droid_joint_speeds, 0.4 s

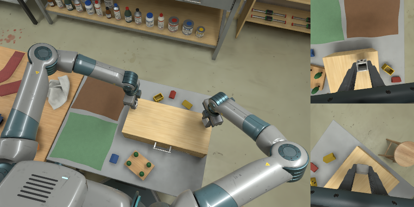R joints 100 54 -125 104 -92 62 -73, 573 -374 161, 1 0 -100, -85 -52 -1, 37. L joints 95 16 -115 100 -91 66 -5, 568 22 174, 2 0 -100, 100 2 2, 34. Torso joints 835. Base. Camera 137 -209 1265, 39 10 -92, 26 -97 0

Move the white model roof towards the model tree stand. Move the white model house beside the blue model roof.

[-0.10, 0.44, 0.10, 0.65, -0.38, 0.17, 0.79, 0.75, 0.02, 0.09, -0.07, 0.65, -0.30, -0.01, 0.60, 0.78, 0.001, 0.000, 0.000, 0.000]
